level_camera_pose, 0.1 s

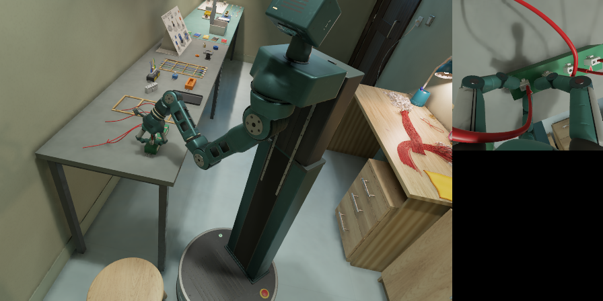R -206 772 965, -11 97 21, 82 -3 58, 28, tips 0 -23 137, 18 11 135, -20 11 137. Base. Camera 1620, 10 62 78, 99 -16 0
R449693491489597521582497558028t500500500i500500500m500500500 B500500500

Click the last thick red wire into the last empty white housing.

R450692491489597521582497558034i508505503
